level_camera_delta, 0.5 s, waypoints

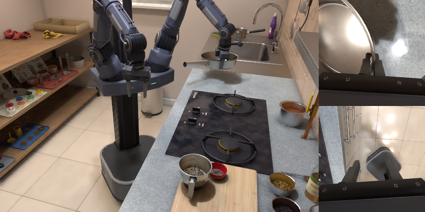R -90 518 1015, 0 100 0, -99 0 13, 56. L 363 559 1462, 2 97 24, -1 24 -97, 7. Base. Camera 652, 0 49 87, 100 -1 0

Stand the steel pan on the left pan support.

R601517573500518499500 L469490385503560500493 B500500500
